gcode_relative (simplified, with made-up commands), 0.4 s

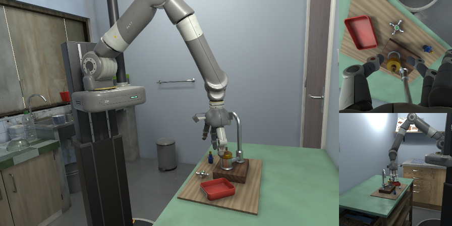R 444 312 138, -1 0 -100, -81 58 1, 58, tips 0 -42 176, 30 122 160, 0 39 178, -30 123 159. Base. Camera 980 -363 473, -77 61 -20, 63 77 -8

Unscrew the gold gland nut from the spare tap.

G91 G1 X21.4 Y23.9 Z24.0 A0.0 B-0.6 C-5.3 S58.3
M100 (index) 0.0 1.3 -0.8
M100 (ring) 0.0 0.9 -0.9
